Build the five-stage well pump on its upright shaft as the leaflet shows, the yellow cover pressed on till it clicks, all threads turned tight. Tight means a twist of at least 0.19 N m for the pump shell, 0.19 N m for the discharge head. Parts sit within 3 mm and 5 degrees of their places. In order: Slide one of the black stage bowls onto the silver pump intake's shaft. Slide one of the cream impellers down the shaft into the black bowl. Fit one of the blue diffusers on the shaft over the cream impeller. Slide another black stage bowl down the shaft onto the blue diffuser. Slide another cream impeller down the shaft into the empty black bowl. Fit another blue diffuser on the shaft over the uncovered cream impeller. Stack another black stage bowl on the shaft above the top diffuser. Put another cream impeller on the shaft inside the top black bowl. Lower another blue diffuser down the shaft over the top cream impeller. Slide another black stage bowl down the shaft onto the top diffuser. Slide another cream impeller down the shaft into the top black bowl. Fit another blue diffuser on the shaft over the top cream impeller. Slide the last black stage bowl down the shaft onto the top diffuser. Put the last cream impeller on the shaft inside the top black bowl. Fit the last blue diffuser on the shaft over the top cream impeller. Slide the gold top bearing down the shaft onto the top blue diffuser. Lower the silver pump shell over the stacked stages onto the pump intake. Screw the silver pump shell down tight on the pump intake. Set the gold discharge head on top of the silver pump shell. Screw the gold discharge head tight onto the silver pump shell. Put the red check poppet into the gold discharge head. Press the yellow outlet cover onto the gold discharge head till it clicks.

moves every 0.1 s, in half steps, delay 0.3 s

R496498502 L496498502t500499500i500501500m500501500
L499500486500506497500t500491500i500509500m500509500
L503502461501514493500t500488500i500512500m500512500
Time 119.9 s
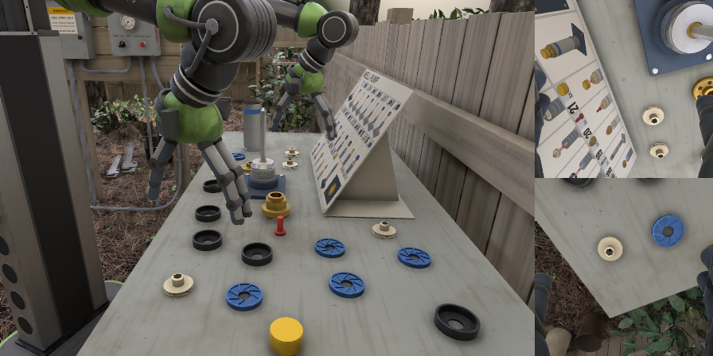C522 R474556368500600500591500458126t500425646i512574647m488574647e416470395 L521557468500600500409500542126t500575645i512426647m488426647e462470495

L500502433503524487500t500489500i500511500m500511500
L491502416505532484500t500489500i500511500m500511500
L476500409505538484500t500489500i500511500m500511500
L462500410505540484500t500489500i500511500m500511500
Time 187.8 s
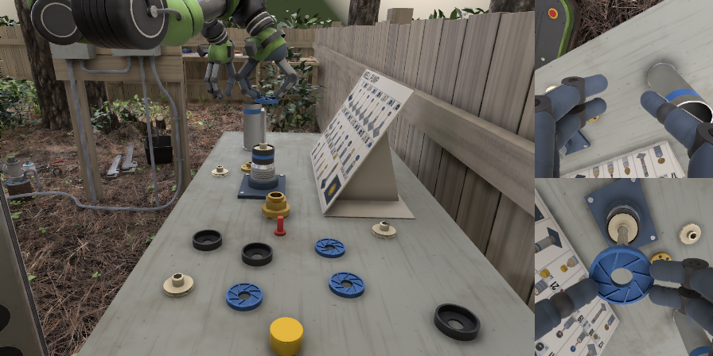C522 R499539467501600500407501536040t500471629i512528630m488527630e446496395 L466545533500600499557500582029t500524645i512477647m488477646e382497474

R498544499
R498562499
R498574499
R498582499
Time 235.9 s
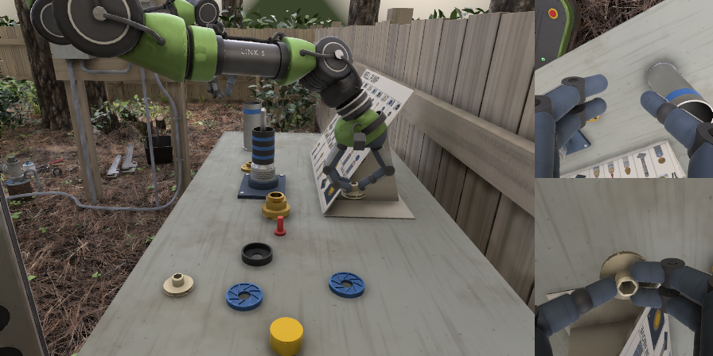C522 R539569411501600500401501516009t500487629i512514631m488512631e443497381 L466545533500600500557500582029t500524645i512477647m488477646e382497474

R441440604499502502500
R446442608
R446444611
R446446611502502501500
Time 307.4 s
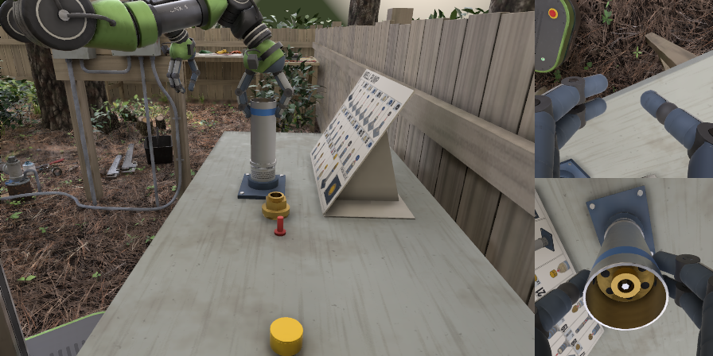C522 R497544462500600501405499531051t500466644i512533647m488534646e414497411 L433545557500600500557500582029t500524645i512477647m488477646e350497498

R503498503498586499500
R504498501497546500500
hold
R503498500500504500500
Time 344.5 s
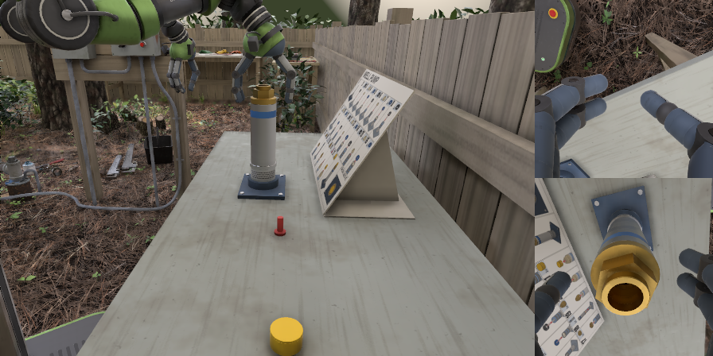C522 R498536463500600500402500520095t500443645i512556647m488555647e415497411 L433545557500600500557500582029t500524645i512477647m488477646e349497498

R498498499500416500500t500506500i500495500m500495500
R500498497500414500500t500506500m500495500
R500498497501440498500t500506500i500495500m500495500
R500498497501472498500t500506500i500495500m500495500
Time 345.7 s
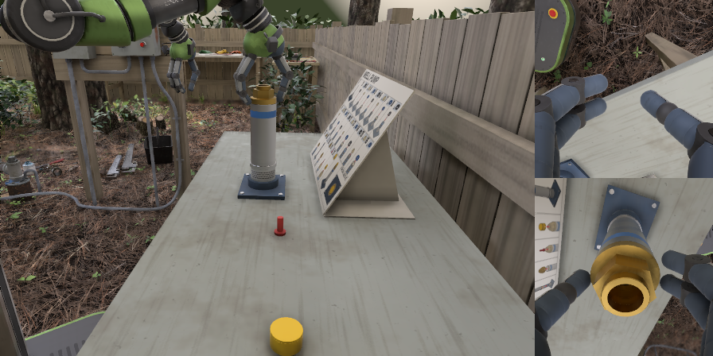C522 R498536463500600500405500469060t500463645i512540647m488539646e412497408 L433545557500600500557500582029t500524645i512477647m488477646e349497498

R497498497500508500500t500499500i500495500m500501500
R498498499500514500500t500503500i500498500m500498500
R498498499500542500500t500512498i500494499m500492499
R498500499500574500500t500520495i500488497m500486497
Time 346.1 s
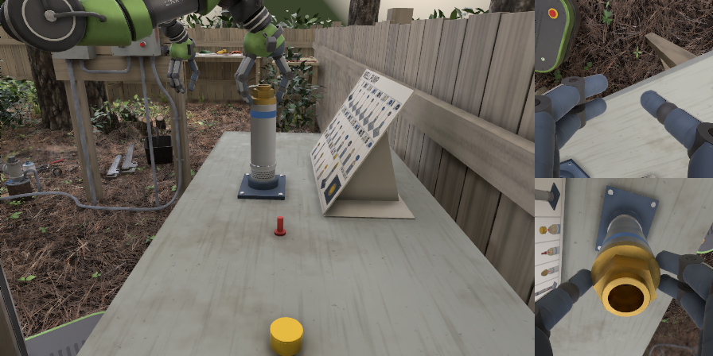C522 R498536463500600500404500473055t500464645i512535647m488536647e412497408 L433545557500600500557500582029t500524645i512477647m488477646e349497498

R498500499500596500500t500521494i500485497m500484497
R497498500500606500500t500521495i500485497m500484497
R497498500498608499500
R497498500498610499500
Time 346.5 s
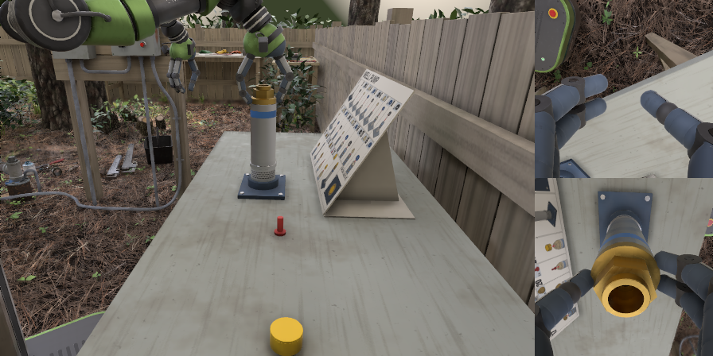C522 R498536463500600500400500501051t500467645i512534646m488535646e413497409 L433545557500600500557500582029t500524645i512477647m488477646e349497498

R499498502498610499500
R499498502500604500500
R499496502500572500500
R500496500500538500500
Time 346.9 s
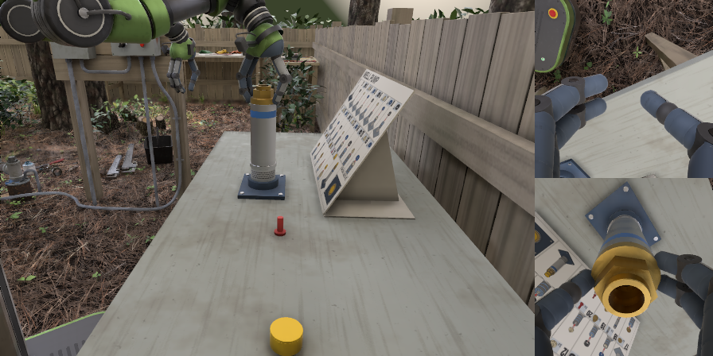C522 R498536463500600500421500562051t500467645i512534646m488535646e419496416 L433545557500600500557500582029t500524645i512477647m488477646e349497498

hold
hold
hold
R500498500t500515497i500488498m500488498
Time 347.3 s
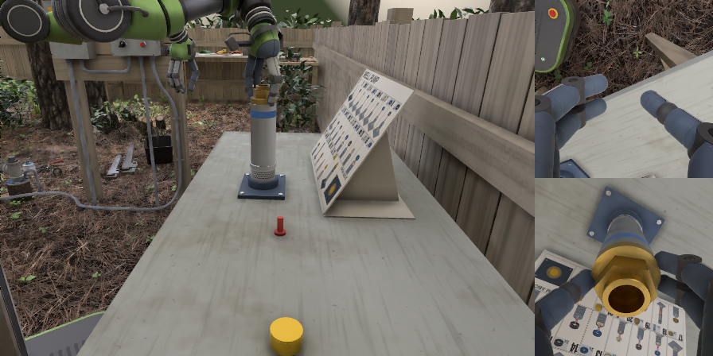C522 R497536463500600500452500588051t500467645i512534646m488535646e425494421 L433545557500600500557500582029t500524645i512477647m488477646e349497498

R500498500500498500500t500505499i500496499m500496499
R500498500500496500500t500499500i500501500m500501500
R500496500500488500500t500498500i500502500m500502500
R498496499500456500500t500497500i500503500m500503500
R498498499500420500500
R497498497500394500500t500498500
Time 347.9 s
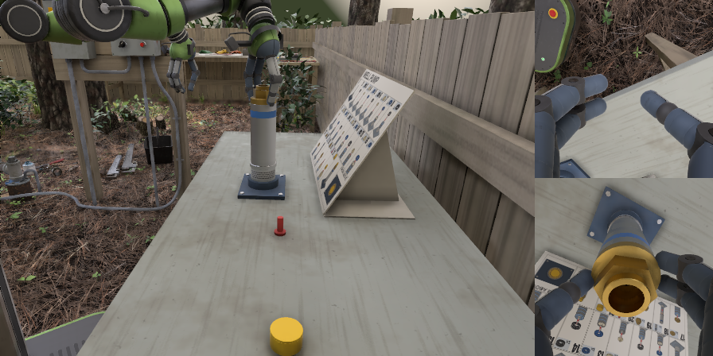C522 R497536463500600500452500588053t500466645i512535646m488536646e425494421 L433545557500600500557500582029t500524645i512477647m488477646e349497498

R497498497500384500500t500499500m500499500
R497498497501382498500t500499500m500499500
R498500499501382498500t500499500
R498500499501384498500t500499500
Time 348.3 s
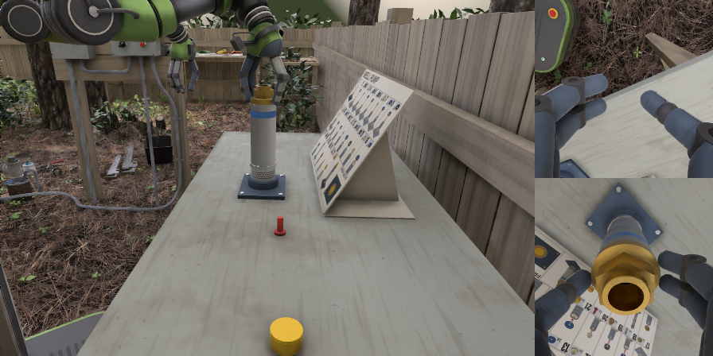C522 R498536463500600500422500563058t500463645i512538646m488539646e421495417 L433545558500600500557500582029t500524645i512477647m488477646e349497498

R498498499501390498500
R500498497501422498500
hold
Rt500499500
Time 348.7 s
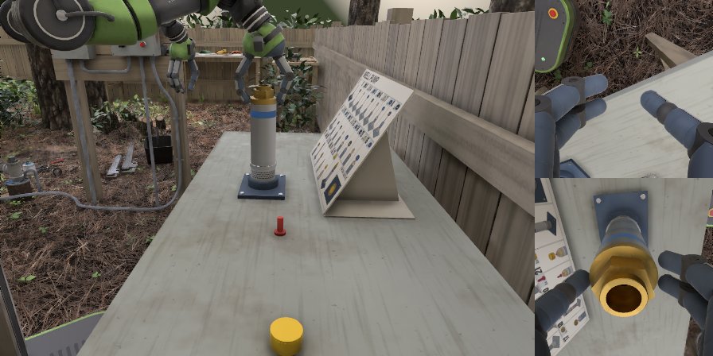C522 R497536463499600500400499496059t500462645i512538646m488538646e413497410 L433545557500600500557500582029t500524645i512477647m488477646e349497498

R498498499
hold
Rt500504500i500496500m500496500
R498500499500502500500t500505500i500495500m500495500
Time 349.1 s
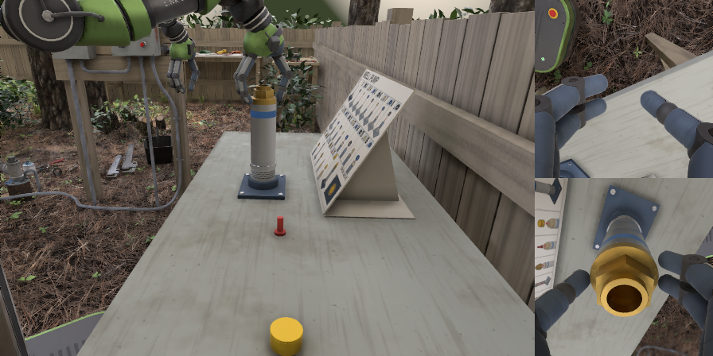C522 R498536463500600500407500463060t500461645i512538646m488538646e411497408 L433545557500600500557500582029t500524645i512477647m488477646e349497498

R498502499500504500500i500495500m500495500
R498502499500506500500t500500501i500495500m500499500
R498500499500512500500t500504500i500497500m500497500
R498500499500538500500t500512498i500492499m500491499
R498500499500568500500t500520495i500487497m500486497
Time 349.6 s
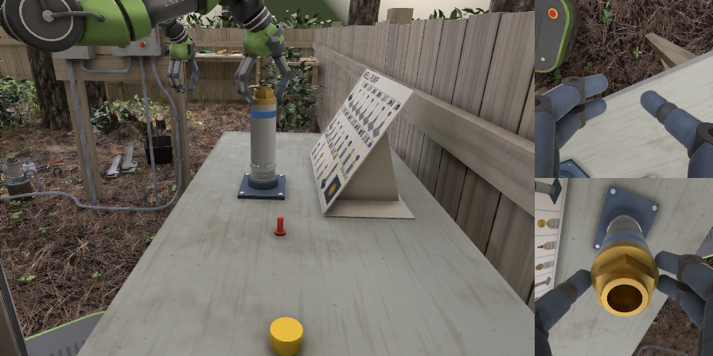C522 R498536463500600500407500464054t500463645i512535647m488535646e411497408 L433545557500600500557500582029t500524645i512477647m488477646e349497498

R498500499500590500500t500521495i500485497m500485497
R498500499500598500500t500521495i500484497m500484497
R498500499498600499500
R498498499498596499500
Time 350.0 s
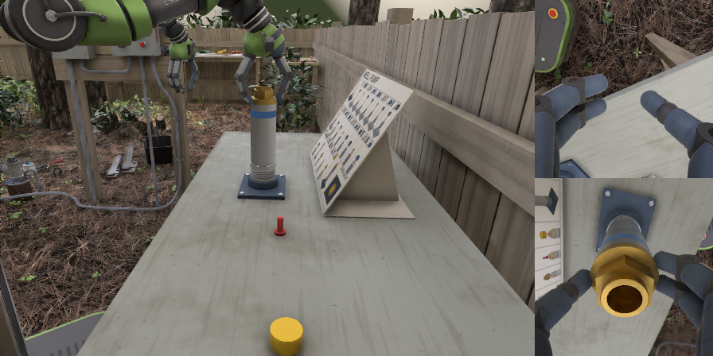C522 R497536463500600500403500477052t500464645i512534647m488534646e412497409 L433545557500600500557500582029t500524645i512477647m488477646e349497498

R498498499500568497500
hold
hold
R500498503500504500500
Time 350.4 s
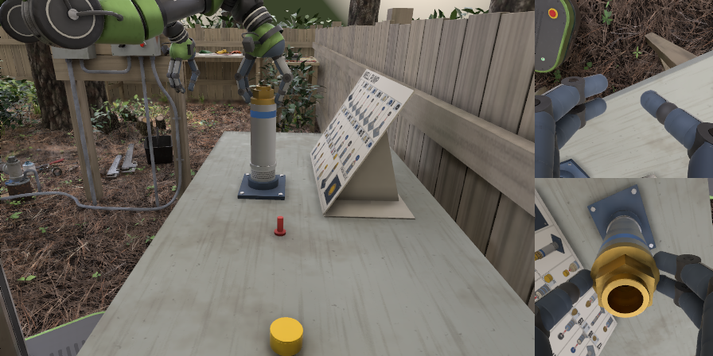C522 R497536463500600500408500540051t500465645i512533646m488534646e417496414 L433545557500600500557500582029t500524645i512477647m488477646e349497498

hold
hold
R500498503500528500500
R500498503501556498500
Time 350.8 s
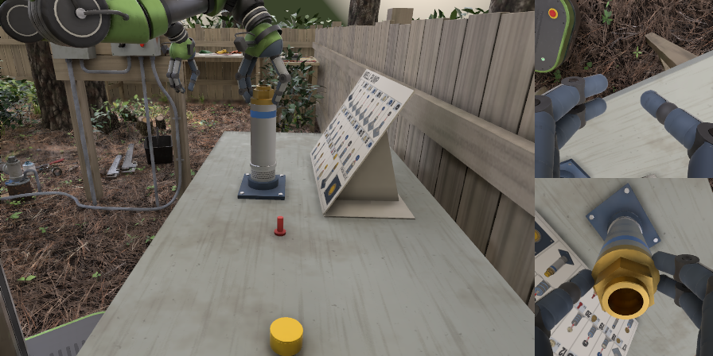C522 R497536462500600500416500554050t500466645i512532646m488534646e419496415 L433545557500600500557500582029t500524645i512477647m488477646e349497498

R502498504501578498500
R505498504501580498500i500487497m500482496
R505498504500558500500
hold
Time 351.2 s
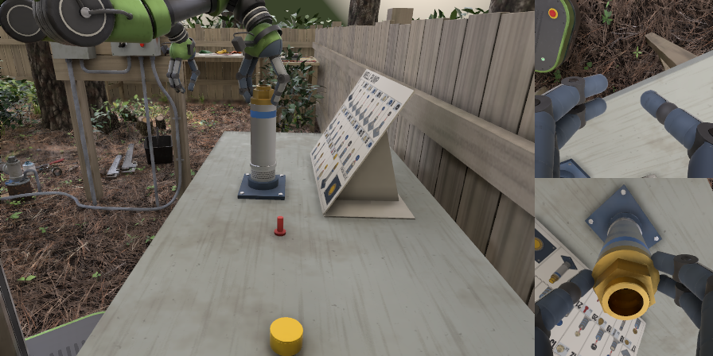C522 R497536462500600500423500564049t500466645i512531646m488535647e420495417 L433545557500600500557500582029t500524645i512477647m488477646e350497498

hold
hold
hold
Rt500509498i500494499m500491499
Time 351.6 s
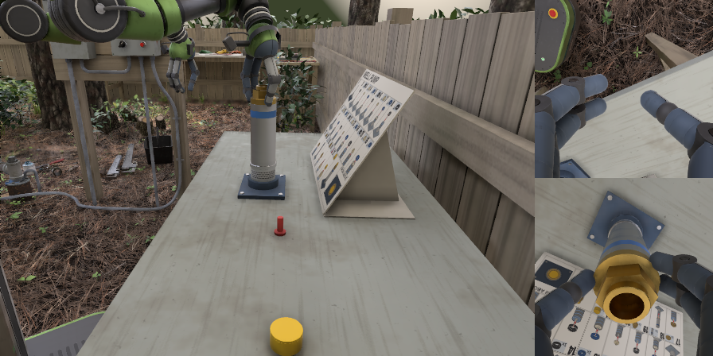C522 R496536462499600499450500587048t500467645i512530646m488536647e424494420 L433545557500600500557500582029t500524645i512477647m488477646e350497498

R511496506503504497500t500499500i500499500m500499500
R511494506t500498500i500501500m500501500
R509490505t500498500i500502500m500502500
R498476499501498498500t500498500i500502500m500504500
R483462492503490497500t500495500i500506500m500506500
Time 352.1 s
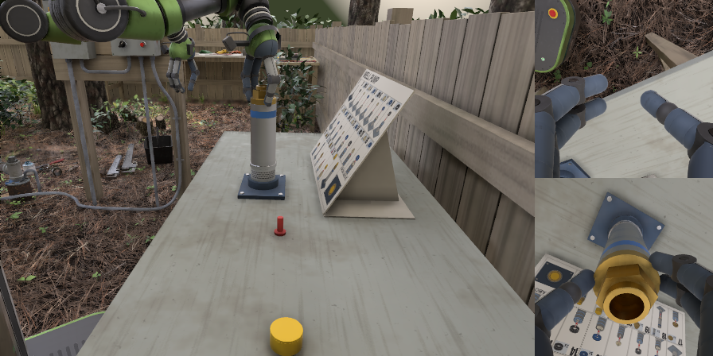C522 R496536462499600499451500587050t500466645i512531646m488536647e425494421 L433545557500600500557500582029t500524645i512477647m488477646e350497498

R456470478507478495500t500494501i500507500m500502500
R435496463508468493500t500496501i500505500
R429530445509466495500
R437554431509470495500
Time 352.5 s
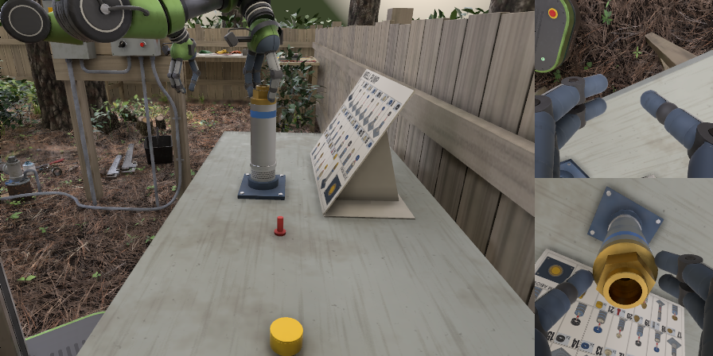C522 R497533462501600500450500587058t500462645i512536647m488540647e424494420 L434545558500600499557500582029t500524645i512477647m488477646e350497498

R470570419506486499500
R505576411502502504500
R536572411498516506500
R553568409497522507500
